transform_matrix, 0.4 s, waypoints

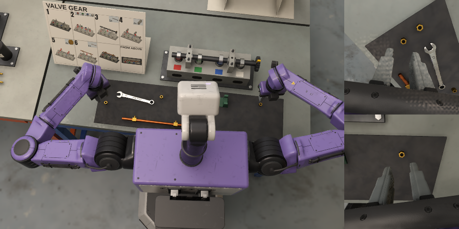R 375 -322 101, 0 -1 -100, 12 -99 1, 30. L 358 361 98, -1 0 -100, 68 -73 0, 30. Base. Camera -152 51 1448, 31 1 -95, 3 -100 0
right matrix: 0.992 0.123 -0.001 0.375 0.123 -0.992 -0.006 -0.322 -0.002 0.006 -1.000 0.101; gripper: 0.030
left matrix: 0.731 0.682 -0.007 0.358 0.682 -0.731 0.000 0.361 -0.004 -0.005 -1.000 0.098; gripper: 0.030
base: 0.000 0.000 0.000

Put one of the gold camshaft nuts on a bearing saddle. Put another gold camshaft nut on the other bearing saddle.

right matrix: 0.992 0.123 -0.001 0.377 0.123 -0.992 -0.007 -0.323 -0.002 0.006 -1.000 0.072
left matrix: 0.843 0.537 -0.006 0.374 0.537 -0.843 0.002 0.362 -0.004 -0.005 -1.000 0.098
